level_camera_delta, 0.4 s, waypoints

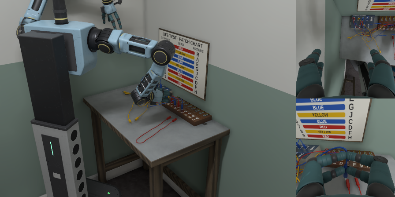R 104 699 1516, 74 24 63, 64 0 -77, 0, tips 19 -4 110, 19 6 110, -19 9 109, -19 -9 109. L -221 354 1786, 9 96 27, 59 17 -79, 112, tips 19 66 131, 19 -66 131, -19 -66 131, -19 66 131. Base. Camera 853, -1 43 90, 100 2 0

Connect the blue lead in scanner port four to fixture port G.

R582499493510508487500t500512489i500482483m500483485r500517485 L500500500 B500500500
